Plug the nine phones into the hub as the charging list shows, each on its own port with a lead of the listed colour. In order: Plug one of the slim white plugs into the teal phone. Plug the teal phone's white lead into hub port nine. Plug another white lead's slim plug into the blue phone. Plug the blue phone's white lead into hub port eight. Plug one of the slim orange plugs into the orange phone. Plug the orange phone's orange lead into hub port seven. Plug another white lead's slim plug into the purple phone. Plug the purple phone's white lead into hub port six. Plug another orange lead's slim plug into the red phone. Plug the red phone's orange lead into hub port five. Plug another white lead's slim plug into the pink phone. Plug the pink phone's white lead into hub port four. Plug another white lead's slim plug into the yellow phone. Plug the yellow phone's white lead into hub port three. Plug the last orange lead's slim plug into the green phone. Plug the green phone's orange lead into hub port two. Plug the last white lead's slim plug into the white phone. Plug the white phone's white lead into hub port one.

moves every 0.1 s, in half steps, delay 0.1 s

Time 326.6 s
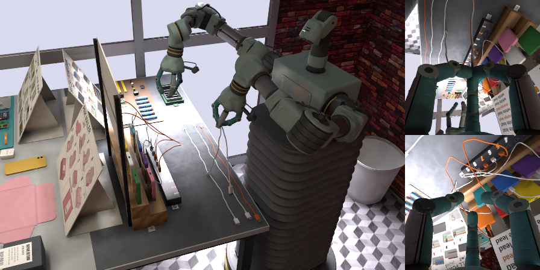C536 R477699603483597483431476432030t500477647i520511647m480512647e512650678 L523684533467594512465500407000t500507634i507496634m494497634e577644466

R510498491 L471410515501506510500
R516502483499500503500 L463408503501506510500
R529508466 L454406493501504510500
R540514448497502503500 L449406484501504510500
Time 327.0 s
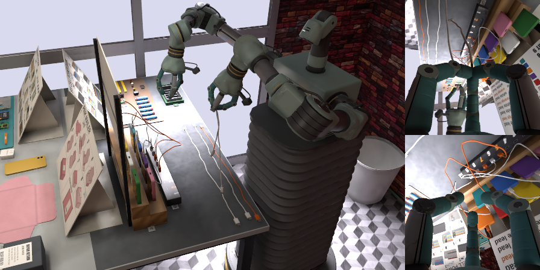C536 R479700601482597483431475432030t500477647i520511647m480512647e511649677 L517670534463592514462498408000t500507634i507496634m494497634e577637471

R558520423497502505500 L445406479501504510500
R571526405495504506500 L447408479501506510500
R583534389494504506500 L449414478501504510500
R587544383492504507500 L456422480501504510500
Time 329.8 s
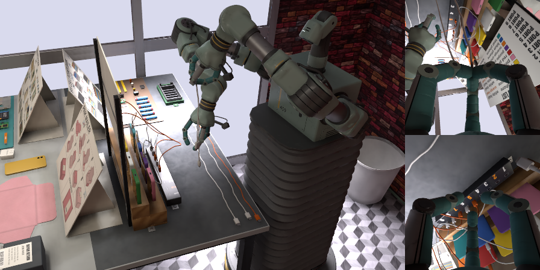C536 R503733564471593476430462439030t500477647i520511647m480512647e494651637 L502647529456588517458496409000t500507634i507496634m494497634e577627480

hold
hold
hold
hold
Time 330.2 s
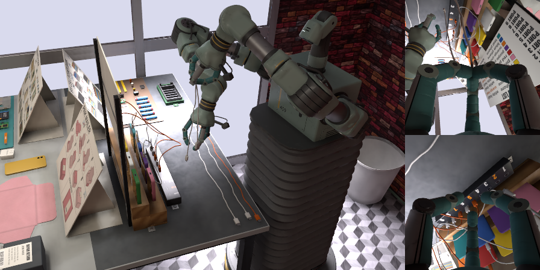C536 R503733564471593476430462439030t500477647i520511647m480512647e494651637 L502647529456588517458496409000t500507634i507496634m494497634e577627480

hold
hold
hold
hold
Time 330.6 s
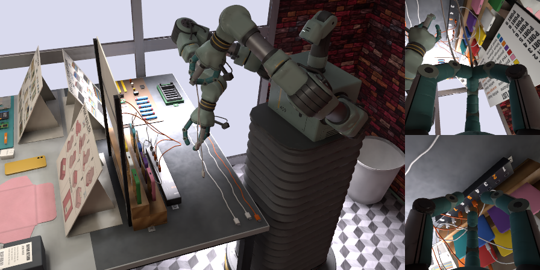C536 R503733564471593476430462439030t500477647i520511647m480512647e494651637 L502647529456588517458496409000t500507634i507496634m494497634e577627480

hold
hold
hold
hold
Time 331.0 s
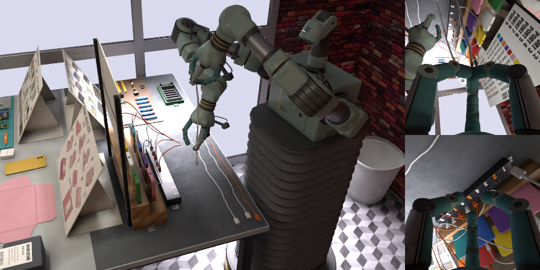C536 R503733564471593476430462439030t500477647i520511647m480512647e494651637 L502647529456588517458496409000t500507634i507496634m494497634e577627480

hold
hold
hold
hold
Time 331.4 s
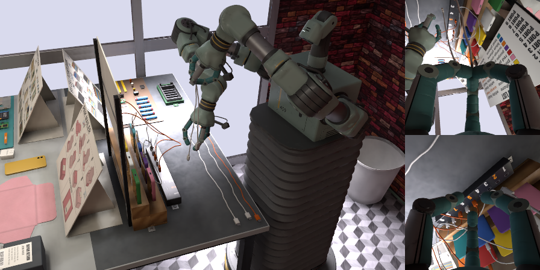C536 R503733564471593476430462439030t500477647i520511647m480512647e494651637 L502647529456588517458496409000t500507634i507496634m494497634e577627480

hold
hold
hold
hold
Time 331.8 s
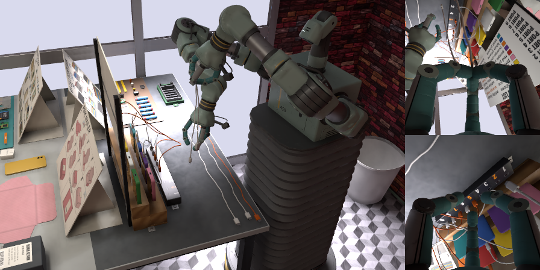C536 R503733564471593476430462439030t500477647i520511647m480512647e494651637 L502647529456588517458496409000t500507634i507496634m494497634e577627480

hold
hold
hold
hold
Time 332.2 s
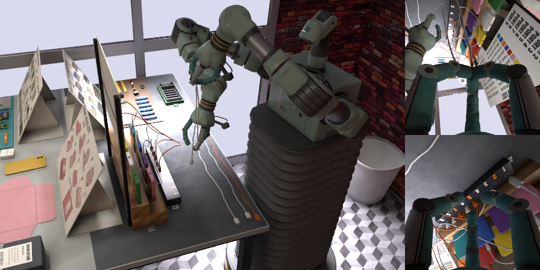C536 R503733564471593476430462439030t500477647i520511647m480512647e494651637 L502647529456588517458496409000t500507634i507496634m494497634e577627480

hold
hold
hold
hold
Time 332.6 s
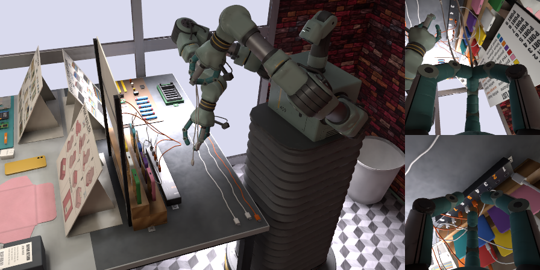C536 R503733564471593476430462439030t500477647i520511647m480512647e494651637 L502647529456588517458496409000t500507634i507496634m494497634e577627480

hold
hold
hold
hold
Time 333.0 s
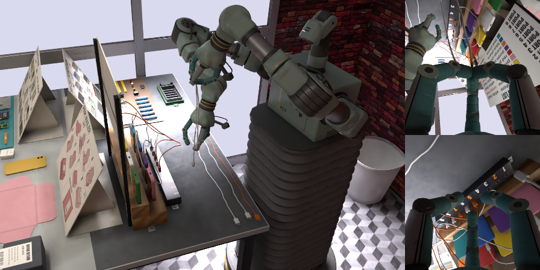C536 R503733564471593476430462439030t500477647i520511647m480512647e494651637 L502647529456588517458496409000t500507634i507496634m494497634e577627480

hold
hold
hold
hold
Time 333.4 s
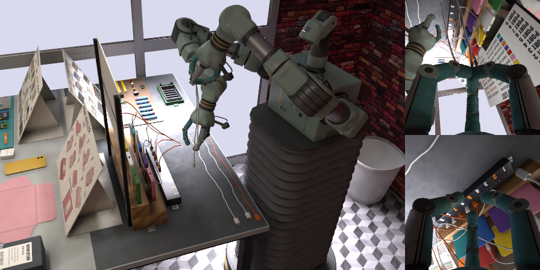C536 R503733564471593476430462439030t500477647i520511647m480512647e494651637 L502647529456588517458496409000t500507634i507496634m494497634e577627480

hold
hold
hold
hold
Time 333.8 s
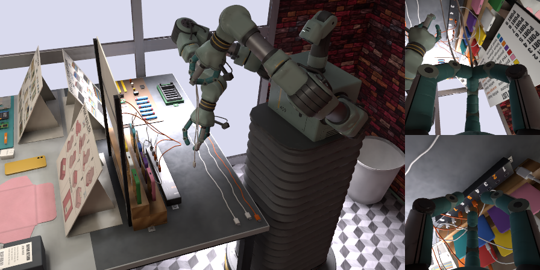C536 R503733564471593476430462439030t500477647i520511647m480512647e494651637 L502647529456588517458496409000t500507634i507496634m494497634e577627480

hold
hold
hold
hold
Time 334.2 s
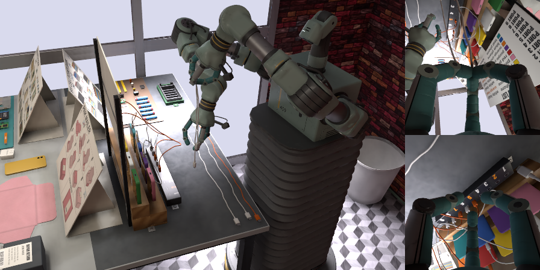C536 R503733564471593476430462439030t500477647i520511647m480512647e494651637 L502647529456588517458496409000t500507634i507496634m494497634e577627480

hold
R506496494
R512496486
R523494468501498497500
R533492450503496497500
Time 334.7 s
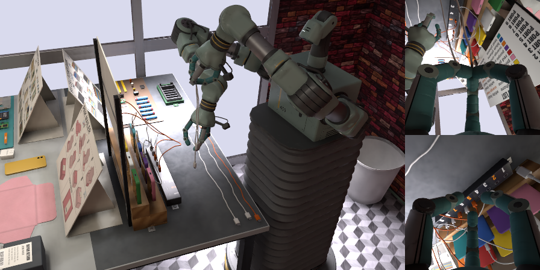C536 R504733563471593476430462440030t500477647i520511647m480512647e494651636 L502647529456588517458496409000t500507634i507496634m494497634e577627480

R543488428505496494500
R545488415505494496500
R528490416497496503500
R507496427490496514500
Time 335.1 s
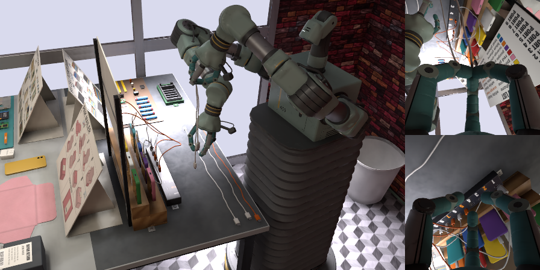C536 R510731550474594477431465437030t500477647i520511647m480512647e495647619 L502647529456588517458496409000t500507634i507496634m494497634e577627480

R484500442483498518500
R473502454481500520500
R473500467484500517500
R481500479487500512500
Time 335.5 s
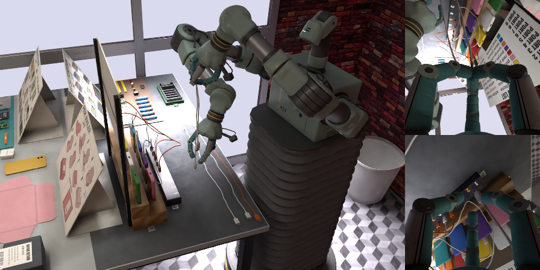C536 R507732541465588469435453440030t500477647i520511647m480512647e494649614 L502647529456588517458496409000t500507634i507496634m494497634e577627479

R488498487492500509500
hold
hold
hold
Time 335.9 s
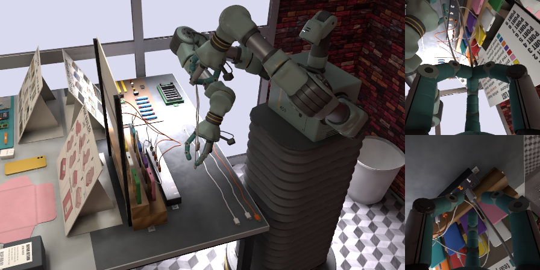C536 R505732540462586466437449442030t500477647i520511647m480512647e494651613 L502647529456588517458496409000t500507634i507496634m494497634e577627480

R503498501
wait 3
R504498499
R503500495
R502500493
R502500493
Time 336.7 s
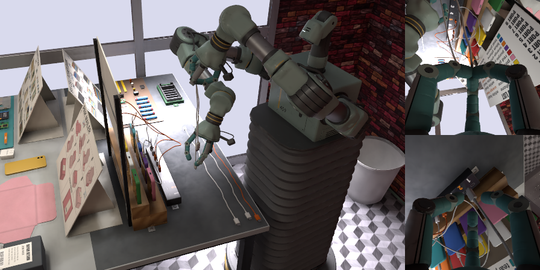C536 R505732539462586466437449442030t500477647i520511647m480512647e494651613 L502647529456588517458496409000t500507634i507496634m494497634e577627479

hold
hold
R502498499
Rt500506500i495497500m504497500
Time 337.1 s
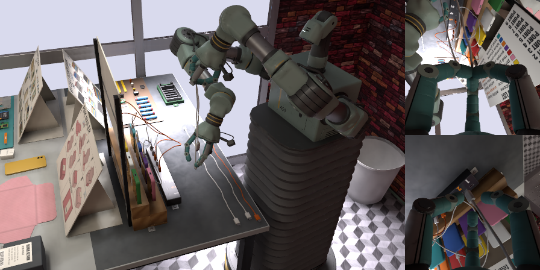C536 R505732538462586466437449442030t500477647i520511647m480512647e494651612 L502647529456588517458496409000t500507634i507496634m494497634e577627479

hold
Rt500506500i495497500m505497500
Rt500506500i495497500m505497500
Rt500506500i495497500m505497500
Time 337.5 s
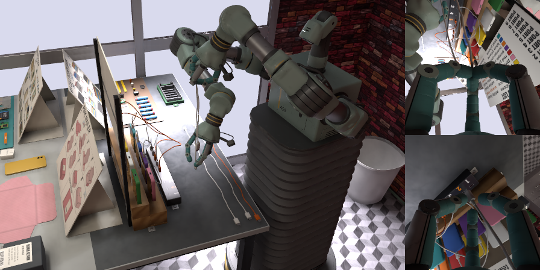C536 R505732538462586466437449442019t500483647i515509647m484509647e494651612 L502647529456588517458496409000t500507634i507496634m494497634e577627479

Rt500506500i495497500m505497500
Rt500506499i494497499m505497499
Rt500506499i494497499m505497499
Rt500506500m505497500
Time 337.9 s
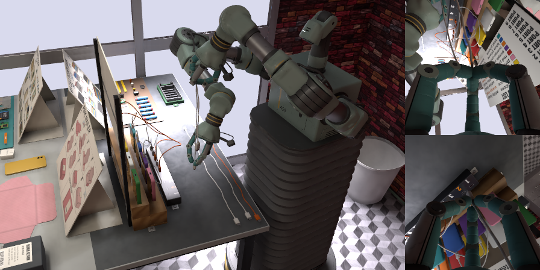C536 R505732538462586466437449442005t500491647i509506647m490506647e494651612 L502647529456588517458496409000t500507634i507496634m494497634e577627479

Rt500505500i499500500m500501500
Rt500502499i495497498m504498498
Rt500505497i491495496m508496496
Rt500505497
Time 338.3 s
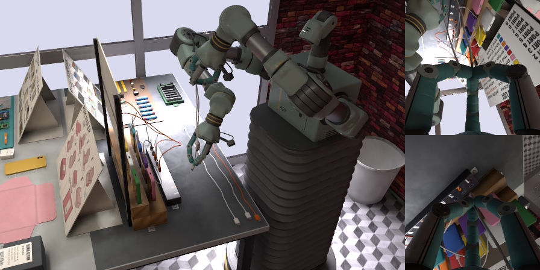C536 R505732538462586466437449442002t500494647i508505647m490505647e494651612 L502647529456588517458496409000t500507634i507496634m494497634e577627479

hold
Rm508496496
hold
hold
Rt500507496i489494493m511494494 L503500497502496499500t500491493i489506491m511506491
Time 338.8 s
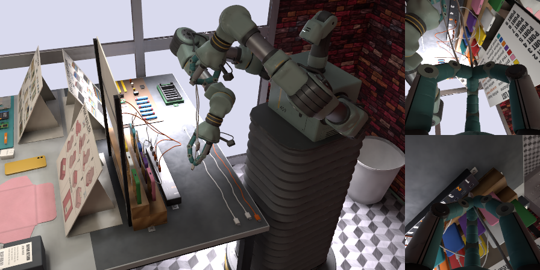C536 R505732538462586466437449442000t500494647i508504648m491504647e494651612 L502647529456588517458496409000t500507634i507496634m494497634e577627479

R502496499t500508496i488493493m512494494 L501506491505492496500t500492494i490506492
R497492499500502500500 L503514482510482493500m510505492
R491486497501506497500m512494493 L502524472515474489500t500493495i491505493
R476476491503514495500 L501534462520462483500m509505493
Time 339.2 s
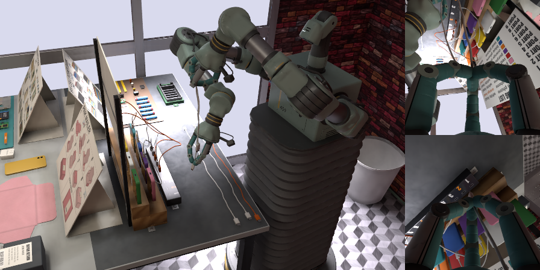C536 R504731538462586466436449442000t500494647i508503647m491504647e494651612 L502649527457589517465502406000t500507634i507496634m494497634e577628478

R462466487504522492500 L500544452525454480500
R445452479505532490500 L500548446529446479500
R431440473509540487500 L501552441533444477500
R420432466510548484500 L503552441533442477500
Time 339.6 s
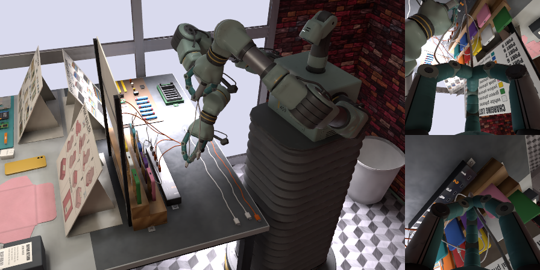C536 R498727536462588473428453449000t500494647i508503647m491504647e495647612 L502656520462590519488516402000t500507634i507496634m494497634e577632474

R412426458511554482500 L502554439532442475500i492505494
R407428449509556482500 L503554441532442475500
R405436442509552482500 L501554441532442475500
R410458440506544486500 L501554441532442475500
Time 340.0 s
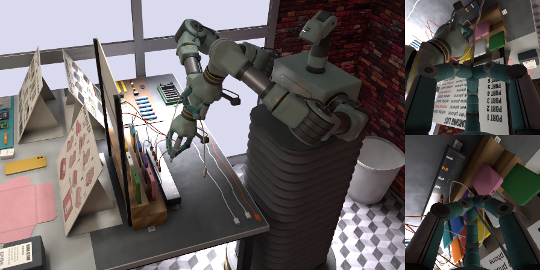C536 R483716530465593489412464470000t500495647i508503647m492504647e500641605 L502665510467591524522533408000t500507634i507496634m494497634e578640468

R420488445505534488500 L501552443530444476500t500494495
R436522461502522493500 L501546449527450479500m508505494
R451546475 L502538460524458482500
R470548490 L501528470517468488500
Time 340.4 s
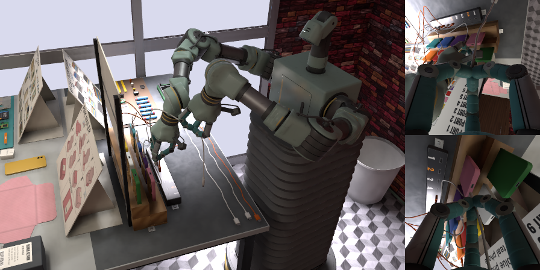C536 R471715521471596498405471486000t500495647i508503647m492504647e502644592 L502673501470591530552542426000t500507634i507496634m494497634e579648462

R484540496 L501520483512478492500
hold
R499510503 L501502497503494497500
hold
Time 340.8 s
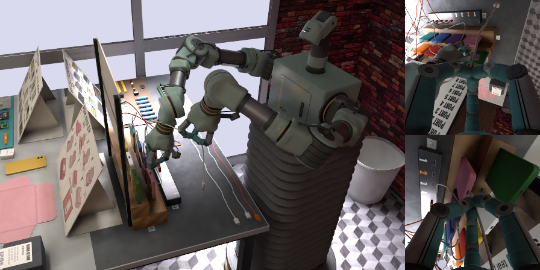C536 R468722520470596498405470487000t500495647i508503647m492504647e501650589 L502676498471590533563544436000t500507634i507496634m494497634e581652459

L503498501
hold
hold
hold
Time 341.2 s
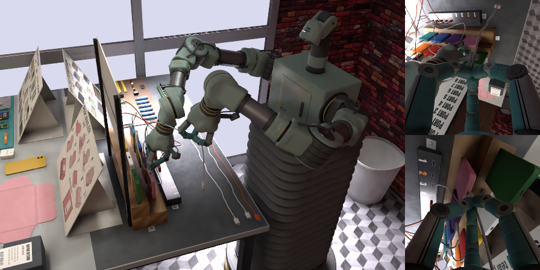C536 R468722520470595498405470487000t500495647i508503647m492504647e501650589 L502676498471590533563544436000t500507634i507496634m494497634e581652459

hold
L502498506
R502498506
hold
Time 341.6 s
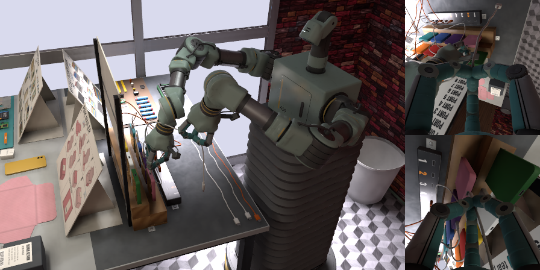C536 R468722520470595498405470487000t500495647i508503647m492504647e501650589 L502676498471590533563544436000t500507634i507496634m494497634e580652459

L502498506
hold
hold
hold
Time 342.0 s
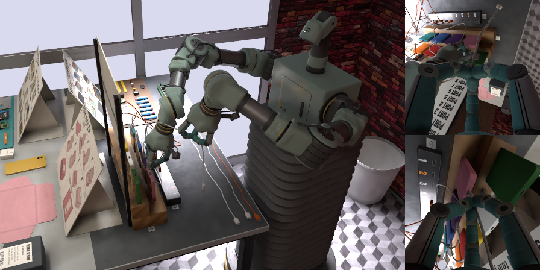C536 R468722520470595498405470487000t500495647i508503647m492504647e501650589 L502676498471590533563544436000t500507634i507496634m494497634e580652459

R497498509498496494500
R492500515495492489500
R490504516495492489500
R495506512
R498508507
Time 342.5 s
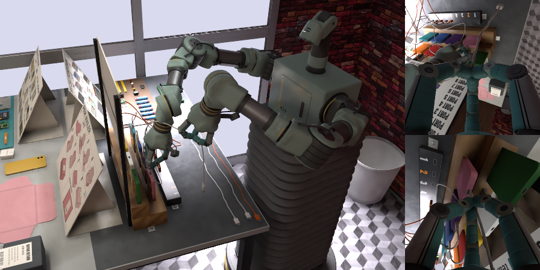C536 R467723522475597495405474484000t500495647i508503647m492504647e499652593 L502676498471590533563544436000t500507634i507496634m494497634e580652459

R501508504
R501508504
R503508503
R501508504499500498500
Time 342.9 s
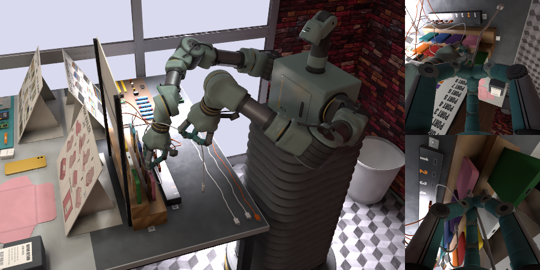C536 R466724522475597495405475484000t500495647i508503647m492504647e499653593 L502676498471590533563544436000t500507634i507496634m494497634e580652459

hold
R501508502
hold
hold
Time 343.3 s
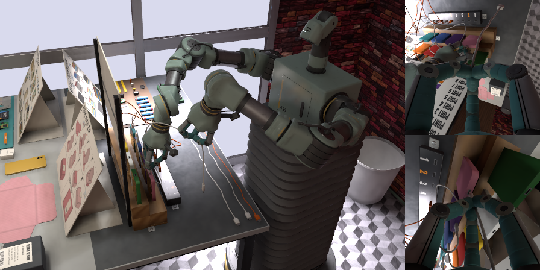C536 R466724522476597494405475484000t500495647i508503647m491504647e498653593 L502676498471590533563544436000t500507634i507496634m494497634e580652459

hold
R505512503
R506514505
R508520506
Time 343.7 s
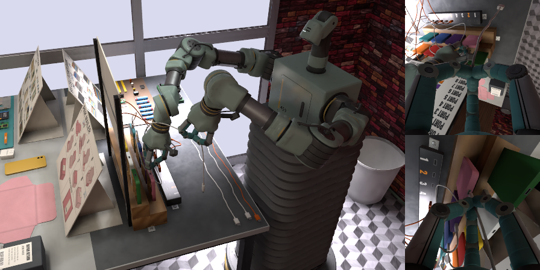C536 R466724522476597494405475484000t500495647i508503647m491504647e498653593 L502676498471590533563544436000t500507634i507496634m494497634e580652459

R508524506
R508528504
R506530505
hold
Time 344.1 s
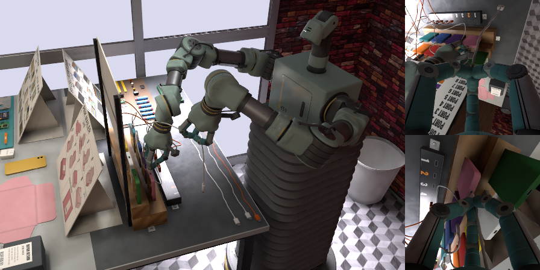C536 R467724522475597494405474484000t500495647i508503647m491505647e498653593 L502676498471590533563544436000t500507634i507496634m494497634e580652460

hold
hold
hold
R499524504
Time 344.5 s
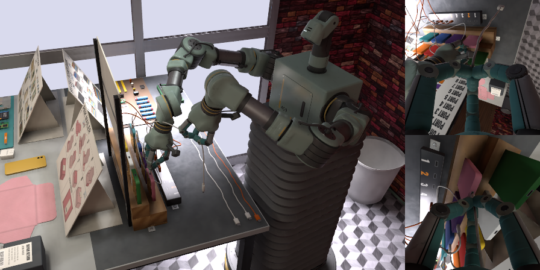C536 R468724522475596494405474484000t500495647i508503647m492505646e498653593 L502676498471590533563544436000t500507634i507496634m494497634e580652460

R499518504
R499512504
R501508504
R502504506
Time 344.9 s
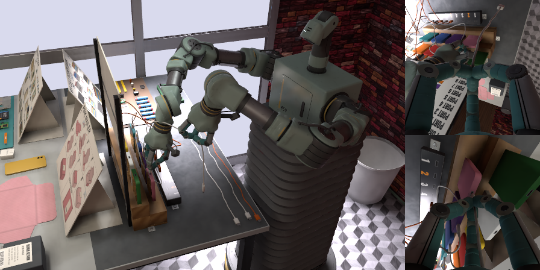C536 R468724522475597494405474484000t500495647i508503647m491505646e498653593 L502677498471590533563544436000t500507634i507496634m494497634e580652460

R502500506
hold
hold
R503500503
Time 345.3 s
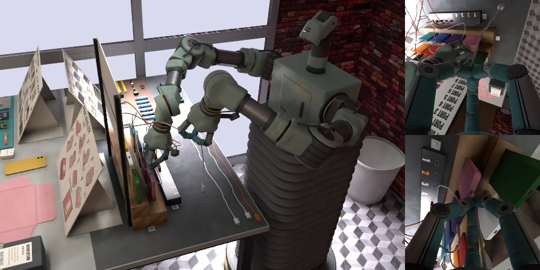C536 R467724522476597494404475484000t500495647i508503647m492505647e498653594 L502677498471590533563544436000t500507634i507496634m494497634e580652459

hold
hold
R503496503501502502500
R503490503501502504500
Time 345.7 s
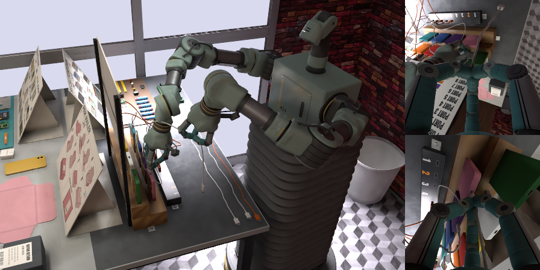C536 R468724522476597494404475484000t500495647i508503647m492504647e498653594 L502676498471590533563544436000t500507634i507496634m494497634e580652459

R504484499504504507500
R503478495505506509500
R505482490504506507500
R505490490504506505500
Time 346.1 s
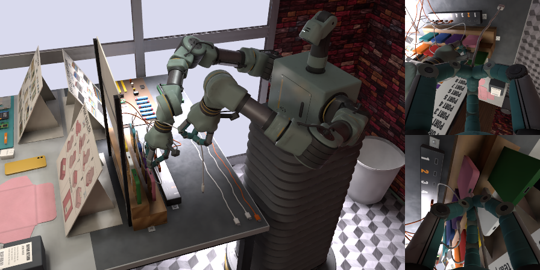C536 R468721522472596497405472486000t500495647i508502647m492504647e500650591 L502676498471590533563544436000t500507634i507496634m494497634e580652459

R504496492501504504500
hold
hold
hold
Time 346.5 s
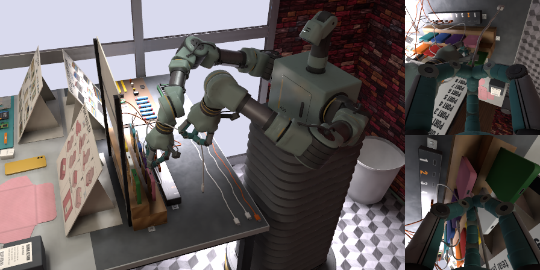C536 R468721520471596498405471487000t500495647i508502647m492504647e501650589 L502676498471590533563544436000t500507634i507496634m494497634e580652459

hold
R495500506495528485500
R490502509492552473500
R490506509492552473500
R495508506
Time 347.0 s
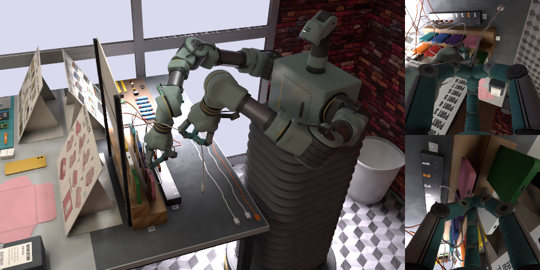C536 R467721521476597500403476499000t500495647i508502647m492504647e501651588 L502676498471590533563544436000t500507634i507496634m494497634e580652459

R499510504
R501510504
R502508506
R501508504
